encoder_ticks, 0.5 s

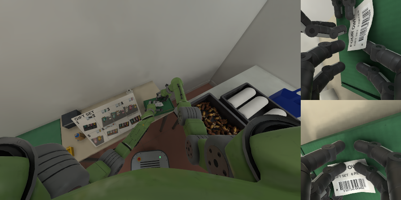R joints 6 15 41 25 56 -96 116, 589 -132 872, 7 45 -89, -11 -88 -45, 11, tips 18 -15 146, 18 12 146, -18 12 146, -18 -15 146. L joints -38 -22 45 59 -18 -40 61, 530 -73 887, 75 -25 -61, -63 -4 -77, 22, tips 19 22 147, 18 -16 146, -18 -16 147, -18 16 147. Torso joints 825. Base. Head -5 58. Camera 95 -5 1658, 53 -5 -85, -9 -100 0
2111,2216,2509,2331,2690,959,3365,11,18,-15,146,18,12,146,-18,12,146,-18,-15,146,1612,1801,2557,2722,1845,1588,2738,22,19,22,147,18,-16,146,-18,-16,147,-18,16,147,825,0,0,2048,1991,2708

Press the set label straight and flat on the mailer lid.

2111,2233,2480,2320,2685,976,3348,38,18,-15,147,18,39,151,-18,38,151,-18,-15,146,1614,1797,2560,2725,1850,1587,2733,18,18,18,146,18,-16,146,-18,-16,147,-18,16,147,824,0,0,2048,1991,2708
